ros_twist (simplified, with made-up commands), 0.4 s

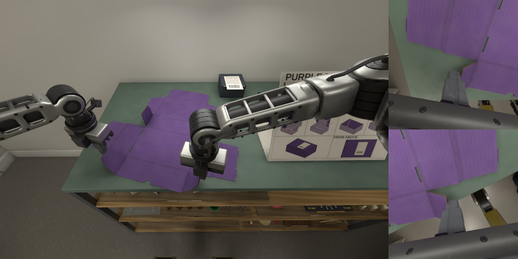R 330 -26 60, -1 -2 -100, -25 -97 2, 0. L 417 302 62, 1 1 -100, -25 -97 -1, 0. Base. Head 0 49. Camera 116 -1 506, 66 0 -75, 0 -100 0

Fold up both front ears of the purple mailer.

right_twist: {linear: {x: 0.029, y: 0.109, z: 0.003}, angular: {x: 0.06, y: -0.02, z: 0.00}}
right_gripper: {position: 0.000}
left_twist: {linear: {x: -0.028, y: -0.109, z: 0.005}, angular: {x: -0.07, y: 0.01, z: 0.00}}
left_gripper: {position: 0.000}
cmd_vel: {linear: {x: 0.000, y: 0.000}, angular: {z: 0.000}}
head: {pan: 0.00, tilt: 0.00}
